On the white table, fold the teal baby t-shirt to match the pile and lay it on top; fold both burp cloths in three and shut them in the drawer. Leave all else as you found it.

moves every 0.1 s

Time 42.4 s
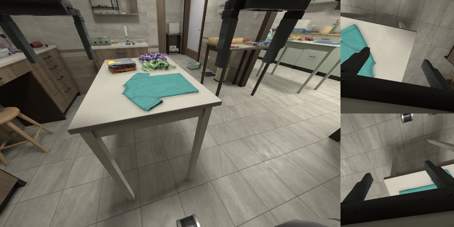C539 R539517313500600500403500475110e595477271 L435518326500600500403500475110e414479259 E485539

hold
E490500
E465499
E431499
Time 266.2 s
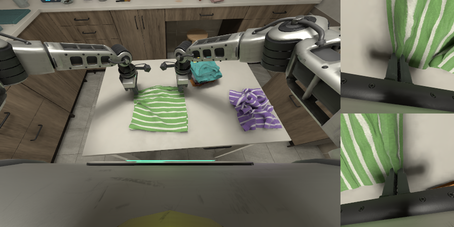C562 R513623352500600501495499600006e563536310 L455623348500600500505500400005e408538301 E500562

R500502499499501500497
L500502499500500500497
R500502499500500500500
hold
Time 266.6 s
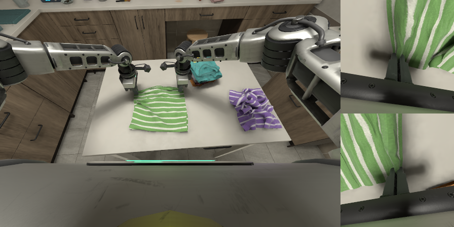C562 R513623352500600500495500600003e563536310 L455623348500600501505501400002e408538301 E500562

L500502499
hold
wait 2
R500495499501500501500 L499495499501500500500
R499488498503500501500 L499488500503500499500
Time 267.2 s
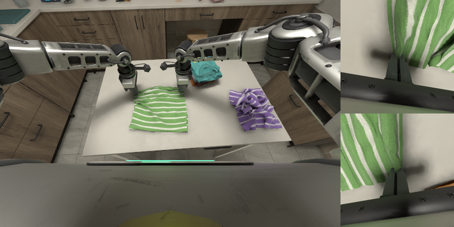C562 R513621352499600502495498600003e564536310 L455621347500600502505502400002e407538301 E500562

R499485498505500501500 L500484501505500499500
R499485497505500501500 L500484501505500499500
R501485496504500502500 L500485501504500499500
R500486494504500502500 L500485500504500499500
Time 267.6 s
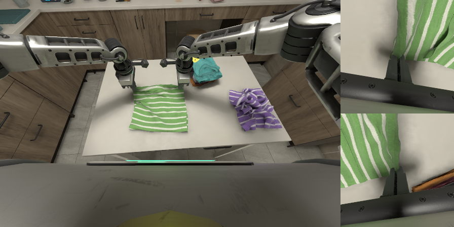C562 R513614350497600509495491599003e569530310 L455614348502600509505509400002e403534299 E500562

R500486493504500501500 L499485500505500499500
R500486492504500501500 L500486499505500499500
R500485491505500501500 L500486497505500500500e493489496
R500485489505500501500 L500486495506500500500
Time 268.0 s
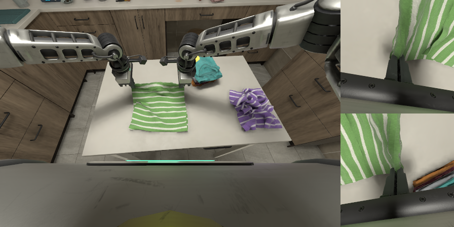C562 R513608346496599516495483599003e574524309 L455608347503599517505517402002e399530297 E500562

R500485486505500501500 L500485491506500500500
R500484484506499501500 L500485487505500500500
R501485481506499501500e508483496 L500486484505500500500
R501487480505500501500 L501488482506500499500
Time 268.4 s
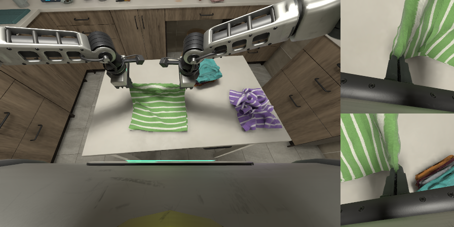C562 R513601338494597525495475597003e578517307 L455601340503597525505525403002e394527293 E500562

R501491480505500501500 L501491482506501499500
R501494480506500500500 L500494483505501500500
R501497481506500500500 L501498483506500500500
R501501482506500501500 L501501484506500500500
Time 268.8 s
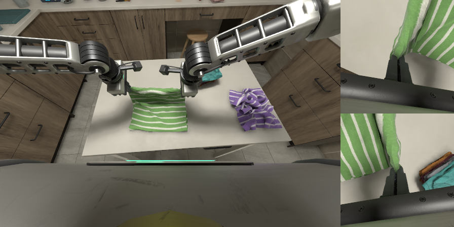C562 R513599330493594534495466594003e581514306 L455599333504594534505534406002e389526288 E500562

R501504482506500501500 L501504483506500500500
R501505482507500500500 L500505483507500500500
R501507482507500501500 L500507482507500500500
R501510482507500501500 L501510482507500500500
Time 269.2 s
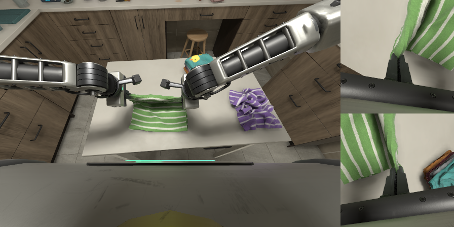C562 R514601323492590542496457590003e582517306 L455601326504590542505542409002e386529285 E500562

R501512482507500501500 L502512482507500500500
R501513482506499501500 L501513482506500500500
R500508489e495508502 L500508489504500500500
R500502497501500500500
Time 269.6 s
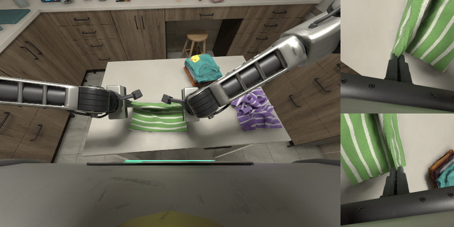C562 R514605316490586549496450587003e580523307 L455606319504586550505550414002e385535283 E500562

L500500500
hold
hold
R500500500
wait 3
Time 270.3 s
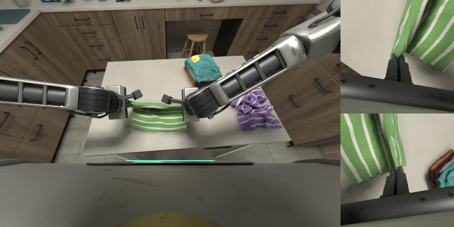C562 R514606316491586549496450587003e580523307 L455606319504586550505550414002e385535283 E500562

R501510492498500499500 L501509492497500500500
R501519485495500499500 L501519484494500500500e503505503
R501521484493500499500 L501521482493500500500
R502519484493500499500 L501519483493500500500
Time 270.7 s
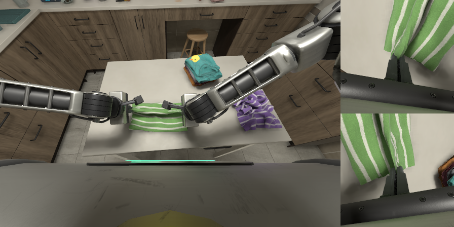C562 R514611312492589545495455589003e579527307 L456611315504589545505545411002e386536284 E500562

R502516486493500499500 L501517484493500500500
R501514488493501499500 L500514486493500500500
R501510490493501499500 L500509489493500500500
R500506491493500500510e499499500 L501506491493500500510
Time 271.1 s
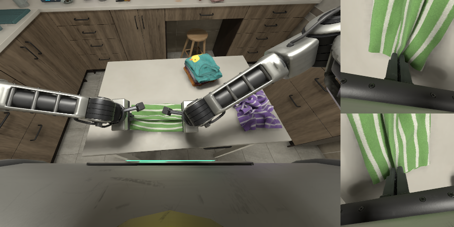C562 R515618305493594534495466594003e578531307 L456618307504594534505534406002e387539284 E500562

R500503493494500500507 L501503493494500500507
R501501495494500499505 L500501494494500501503
R501500495494500499500 L500500496494500501500
R500500496494500499514 L501500497494500500509
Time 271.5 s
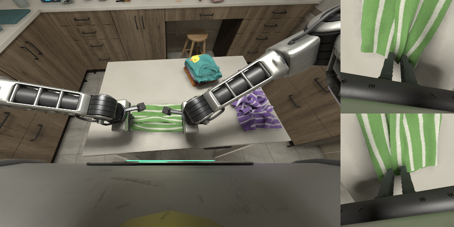C562 R515619303494597525495475597016e578530307 L456619305503597525504525403016e388538285 E500562

R500500497494500499500 L500500497494499500500
R500499497494500499500 L500499497494499501500
R500497498 L500497498
R500494500499500499504 L500494500499500500504
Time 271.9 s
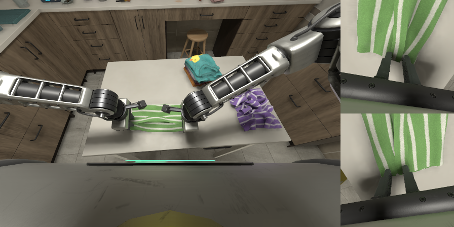C562 R515619301495598518495482598025e578528307 L456619304502598518505518402024e389537286 E500562

R500490500 L500490500
R500488500 L500489500
R501490500 L500490500
R500493500499500500506 L500493500499500500506
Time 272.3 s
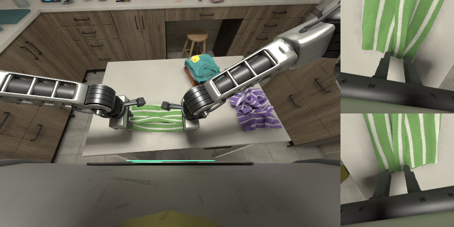C562 R515614301496598517495483598029e579525307 L456614304502598517505517402028e388535286 E500562

R499497500495500500500 L501497501495500500500
R497500502491500499504 L503500502491500501504
R496502505489500498500 L506501505489500501500
R495502506489500498504 L508502507489500500504e514495515
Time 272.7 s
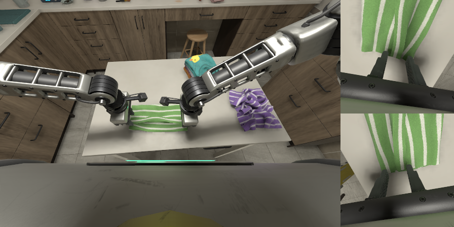C562 R514614302498600506495494600039e578524307 L458614305501600506505506400038e390534289 E500562

R493502506489500498500e492500503 L509502507489500500500e515497515
R493503506489500498504e491503504 L509503507489500500504
R495503505489500499500e494505502 L507503505488500500500
R497504502489500499500 L504504503489500500500
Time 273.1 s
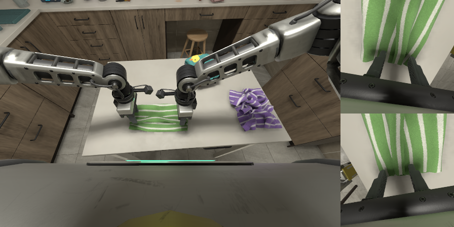C562 R512615305500599488495512599047e575525309 L461615307501599488505488401046e397533294 E500562

R499507500 L502507501494501500500
R500511500 L500510499
R500512499500500500500 L500511499500500501500
R500510499 L500510499
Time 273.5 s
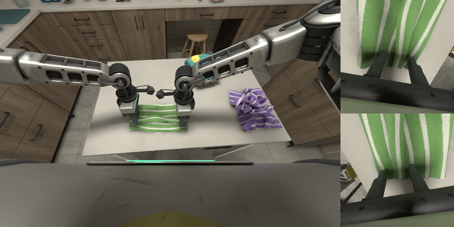C562 R511618305501599483495517598047e574529309 L462618308501598482504482402046e399536296 E500562

R500506498 L500506498
R500502496 L500502496
R500500493 L500500493
R501500491 L500500491
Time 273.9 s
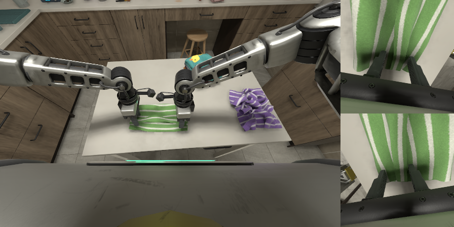C562 R511620303501599483495517598047e573530309 L462620306500598483505483402046e399536296 E500562

R501500490 L501500489
R501499488 L501500488
R501500486 L501500486
R501500484 L501500485
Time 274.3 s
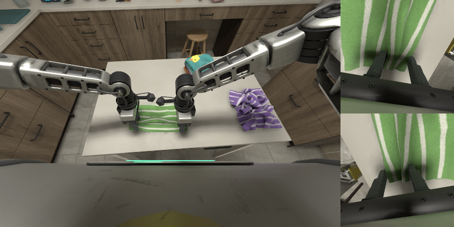C562 R512620298501599483495517598047e574530309 L462620301500598483505483402046e398537295 E500562

R501500484 L501500484
R501500485 L500500484
R501500485 L500500485
R500500485 L501500486
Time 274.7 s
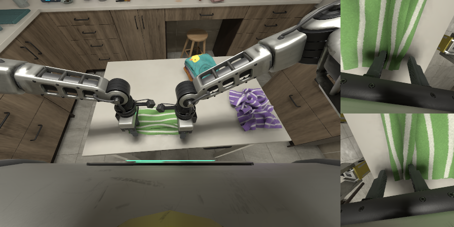C562 R512620291501599483495517598047e574530309 L462620293500599483505483402046e396538294 E500562

R500500487 L501500487
R501500489 L501500489
R501500491 L500500491
R500500493 L500499493
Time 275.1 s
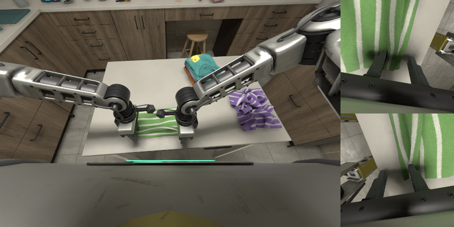C562 R512620286501599483495517598047e574531309 L463620288500598483505483402046e396539293 E500562

R500496495 L500496495
R501492496 L500492496e499493501
R500485497 L500486497
R500480498e500484501 L501481498
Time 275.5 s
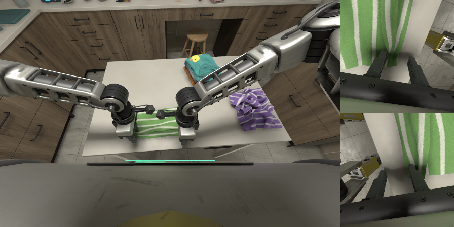C562 R513617284501599483495517598047e574529309 L463617287500599483505483402046e395536293 E500562

R500477499 L500477498
R500477498 L500477499
R500486499 L500486499
R500496500 L500496500
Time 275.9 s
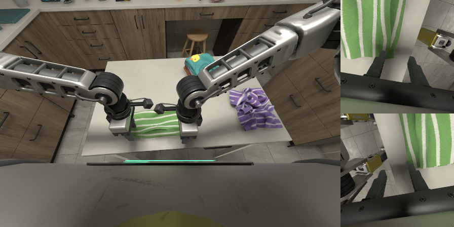C562 R512607283500599483495517598047e575522308 L463607286500599483505483402046e394532292 E500562

L500500500
hold
hold
R500501509 L505501512502500497496
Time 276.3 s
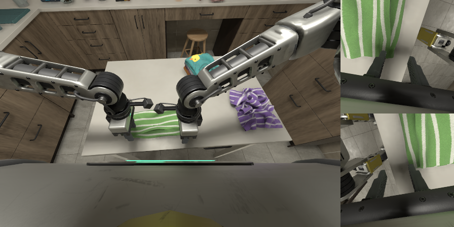C562 R512607284501599483495517598047e575522308 L463607287501599483505483402045e394532292 E500562

R501502517 L509503524504499495492
R501503519 L510504527504499494500
R500503518 L510504525504500494497e503499502
R500503516 L509505523504500494500
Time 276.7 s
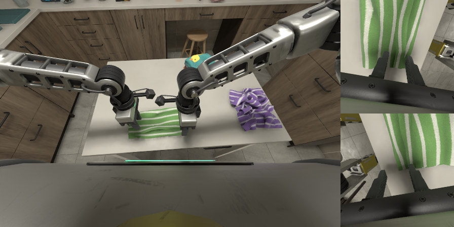C562 R513609292501599483495517598047e577523308 L468609298510599489504489401035e394533293 E500562

R500505515 L508506521504499494496
R500506513 L508506519504499494500
R500505512 L507505517505500494496
R501505510 L506506514505500494500
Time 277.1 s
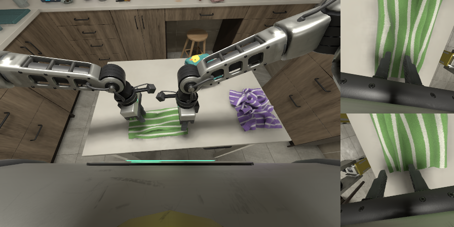C562 R513611298501598483495517598047e577524308 L471612306519598495504495400027e394534292 E500562

R501506507 L504506511504499494497
R500507505 L503507508504499494500
R499507503 L503507505504500495500
R500508501 L502509502502500497500
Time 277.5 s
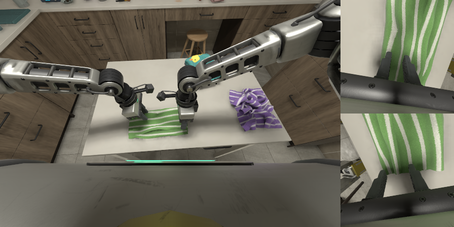C562 R513614299501598483495517598047e576526308 L472615309527596501504500400024e393537290 E500562

R500510500 L501511501
R500512500 L500512500
R500512499 L500512499
R500510499 L500510500
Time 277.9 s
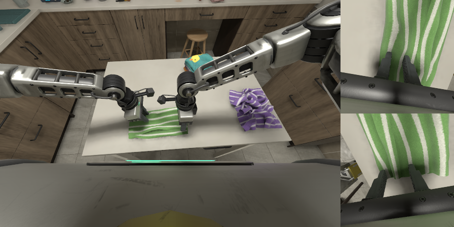C562 R513619299501598483495517598047e575529308 L473620309527596501505500400024e393540290 E500562

R500507499 L500507500
R500503497 L500504500
R501501496
R501500494
